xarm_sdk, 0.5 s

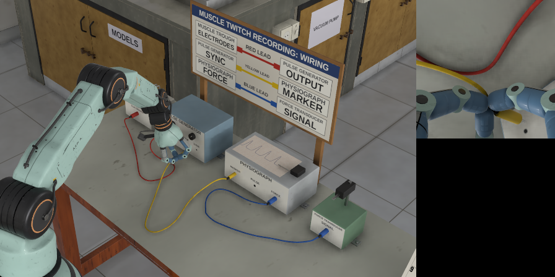R 626 191 35, 24 -14 -96, 96 16 21, 1, tips 0 -6 134, 9 6 134, -9 4 132. Base. Camera -454 -1027 1308, 57 57 -59, 71 -71 1
arm.set_servo_cartesian([625.7, 191.0, 34.7, 167.4, 9.7, 97.4])
arm.set_gripper_position(9)
arm.move_thumb(0.0, -5.9, 133.5)
arm.move_index(9.3, 5.7, 133.9)
arm.move_middle(-8.7, 3.7, 131.8)
base.move(0.0, 0.0, 0.0)

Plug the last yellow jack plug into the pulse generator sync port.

arm.set_servo_cartesian([645.6, 175.5, 34.1, 167.5, 10.0, 97.8])
arm.set_gripper_position(0)
arm.move_thumb(0.0, -2.6, 131.2)
arm.move_index(4.1, 2.7, 130.6)
arm.move_middle(-5.5, 3.3, 130.4)
base.move(-0.1, 0.0, 0.0)
